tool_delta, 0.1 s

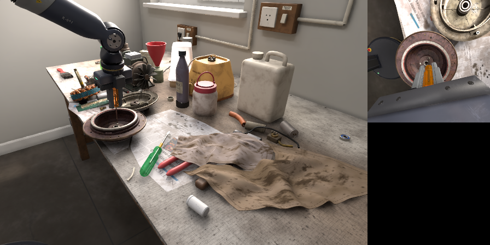R -234 342 739, -11 99 12, 73 0 68, 19. Base. Camera 461, 0 49 87, 100 0 0

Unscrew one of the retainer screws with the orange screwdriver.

R500500501500500498481 B500500500
